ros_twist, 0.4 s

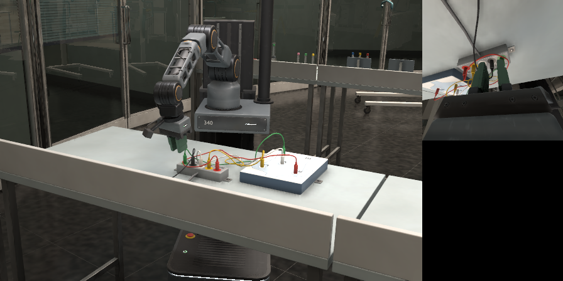R 598 -93 112, -22 12 -97, -54 -84 1, 19. Base. Camera 2110 188 598, -95 -11 -29, -12 99 1

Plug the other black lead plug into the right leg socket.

twist: {linear: {x: 0.051, y: -0.176, z: 0.022}, angular: {x: -0.97, y: -1.26, z: 0.63}}
gripper: {position: 0.026}
cmd_vel: {linear: {x: 0.000, y: 0.000}, angular: {z: 0.000}}
